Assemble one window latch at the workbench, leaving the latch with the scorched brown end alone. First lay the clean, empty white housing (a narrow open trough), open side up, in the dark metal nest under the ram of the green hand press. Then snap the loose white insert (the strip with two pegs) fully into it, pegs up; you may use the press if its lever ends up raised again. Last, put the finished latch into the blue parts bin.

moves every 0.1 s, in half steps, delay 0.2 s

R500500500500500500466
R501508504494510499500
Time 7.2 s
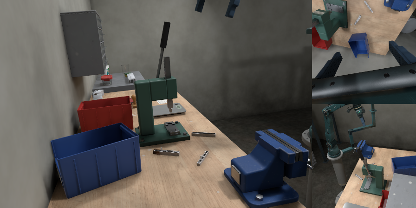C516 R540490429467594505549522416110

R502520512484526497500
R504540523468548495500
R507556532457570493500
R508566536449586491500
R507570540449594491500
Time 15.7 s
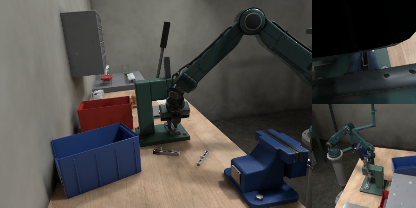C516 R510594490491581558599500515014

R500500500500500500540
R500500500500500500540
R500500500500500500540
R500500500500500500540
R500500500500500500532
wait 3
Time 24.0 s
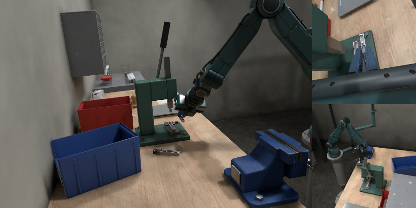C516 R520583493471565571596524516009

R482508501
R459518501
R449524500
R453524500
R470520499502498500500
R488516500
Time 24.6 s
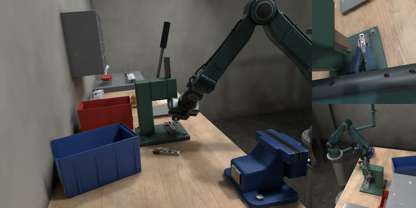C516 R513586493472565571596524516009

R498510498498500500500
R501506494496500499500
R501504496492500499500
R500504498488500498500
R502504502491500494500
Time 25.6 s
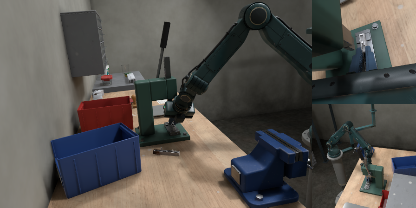C516 R510590493480571567598512516009

R496502499503500484500
hold
hold
hold
R500500500500500500510
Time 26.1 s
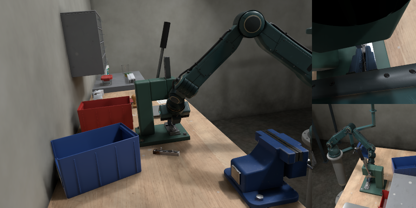C516 R510591493489572569599499516009

R500500500500500500507
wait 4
R500498502502500500500
R499496504504500503500
R499494506506500503500
hold
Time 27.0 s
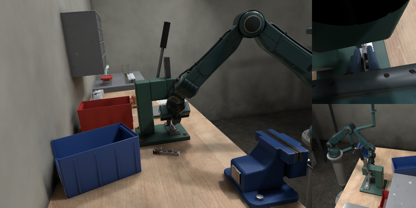C516 R510591493489571569599499516016

hold
hold
R500500500500500500484
hold
hold
hold
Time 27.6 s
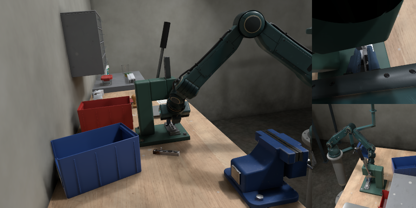C516 R510590494488570571599500516005

R500502500
R500506500
R500510500
R500512500
R500512500
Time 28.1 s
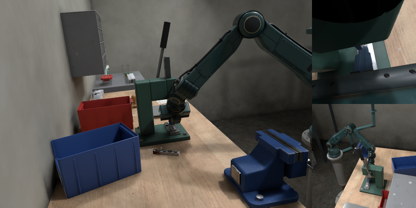C516 R510591494488570571599500516000

R500512500
R500516500500500498500
R500520500
R500522500
hold
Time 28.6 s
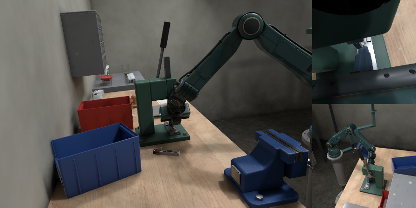C516 R510591494488569572599500516000

R500516500
R500502500
R500492500
hold
R500494500
hold
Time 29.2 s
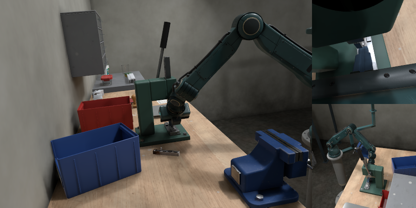C516 R510591494489569572599499516000

hold
R500500500500500500527
hold
hold
hold
hold
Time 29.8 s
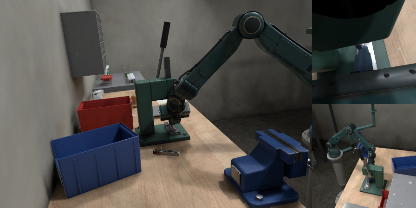C516 R510590494489569571599500516004

hold
hold
R501504492502500500500
R503508484506500501500
R504512476510500502500
R504512476510500502500
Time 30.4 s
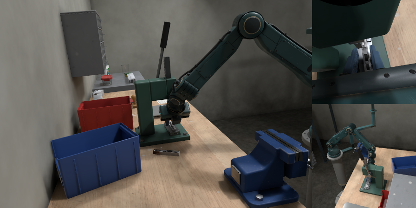C516 R510591493489569572599500516027

R503508482508500501500
R501504492
hold
hold
R500500500500500500483
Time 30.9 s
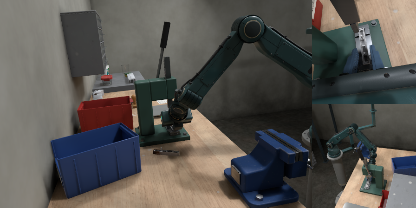C516 R510593489488564576599500516027

hold
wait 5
R500488500500500500495
R500472498498502500500
R509462481492508501500
R521464459484518501500
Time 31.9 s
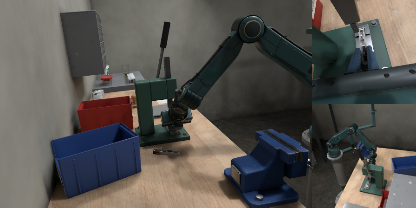C516 R510592489488564576599500516014

R536464431473532502500
R544464410463542504500
R519452402461524502500
R481436408467494503500
R440424425478460500500
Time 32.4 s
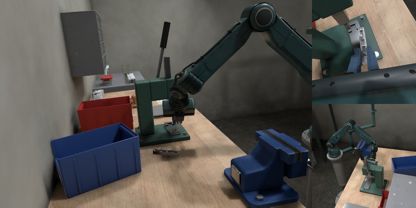C516 R516583477500576565600502497014

R416422443490438500500
R401426451496424499500
R399432448496420499500
R401440439495418495500
R405450427493418493500
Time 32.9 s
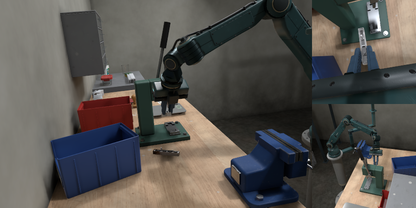C516 R500564458480586547594503535014

R409464414492420488500
R417476405491422484500
R428496413491434482500
R442514433493450483500
R453528452492464485500
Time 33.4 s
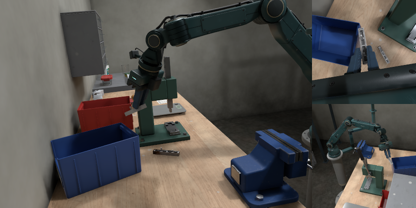C516 R477554437465591521550500586014

R458540458492470485500
R466570476494482485500
R472594487496492485500
R478596496496498487500
R482580497
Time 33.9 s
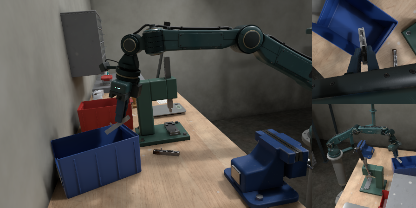C516 R468562427473596507527500596014

R486570500499500496500
R488568498
R492562499
R494546499
R496524499
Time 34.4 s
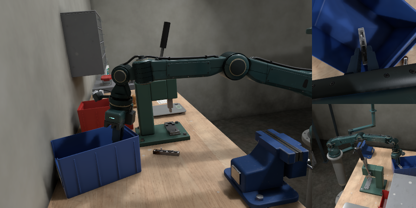C516 R463583427479598506526500597014

hold
hold
R500500500500500500512
hold
hold
hold
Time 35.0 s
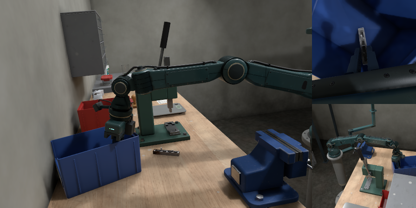C516 R462589427479598506526500597014

R500498500
R504482501
R506458501
R510430502
R512412502
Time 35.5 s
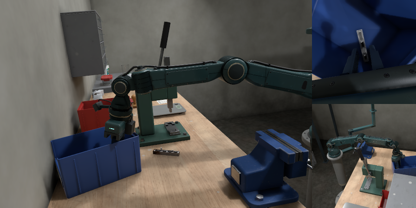C516 R463588427479598506526500597026

R518404503501500506500
R522402502502500511500
R528404503504500515500
R532422501505500517500
R538432502505500519500
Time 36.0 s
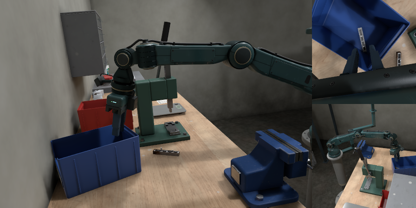C516 R466567427475597506526500597026

R542438501505500519500
R544446503505500519500
R548454504505500519500
R538474504504500515500
R520488501
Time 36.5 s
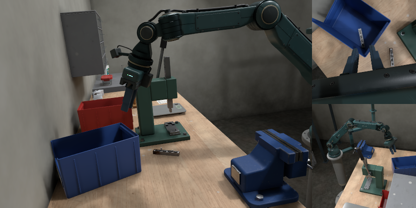C516 R477549428459591511526500597026

hold
hold
hold
hold
hold
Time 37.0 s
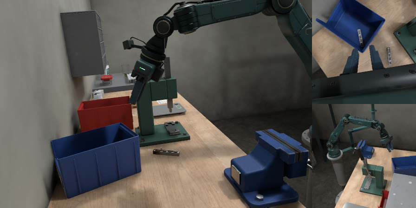C516 R480546428454588511525501597026

hold
hold
hold
hold
hold
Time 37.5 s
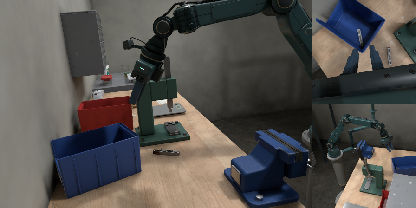C516 R480546428455588512525501597026

done
